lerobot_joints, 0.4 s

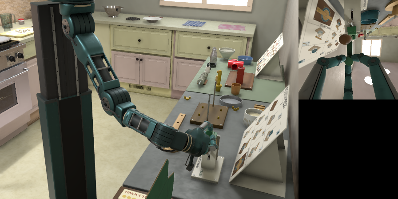R joints -3 41 52 60 -73 -149, 575 254 1069, -34 93 -18, -83 -20 52, 19, tips 0 -16 152, 16 9 152, -16 9 152. Torso joints 768. Base. Camera 1284 -557 1658, -73 55 -40, 60 80 2
{"j1.pos": -2.9, "j2.pos": 41.2, "j3.pos": 51.7, "j4.pos": 59.6, "j5.pos": -72.8, "j6.pos": -148.6, "grip.pos": 13, "thumb_x.pos": 0.0, "thumb_y.pos": -16.2, "thumb_z.pos": 152.2, "index_x.pos": 16.1, "index_y.pos": 9.3, "index_z.pos": 151.7, "middle_x.pos": -16.1, "middle_y.pos": 9.3, "middle_z.pos": 152.3, "t1.pos": 768.0, "forward.pos": 0.0, "left.pos": 0.0, "turn_left.pos": 0.0}

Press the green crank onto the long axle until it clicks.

{"j1.pos": -2.9, "j2.pos": 41.1, "j3.pos": 53.1, "j4.pos": 59.2, "j5.pos": -73.4, "j6.pos": -147.3, "grip.pos": 3, "thumb_x.pos": 0.0, "thumb_y.pos": -1.9, "thumb_z.pos": 145.1, "index_x.pos": -5.1, "index_y.pos": 1.2, "index_z.pos": 139.6, "middle_x.pos": 4.9, "middle_y.pos": 2.3, "middle_z.pos": 141.3, "t1.pos": 728.0, "forward.pos": 0.0, "left.pos": 0.0, "turn_left.pos": 0.0}
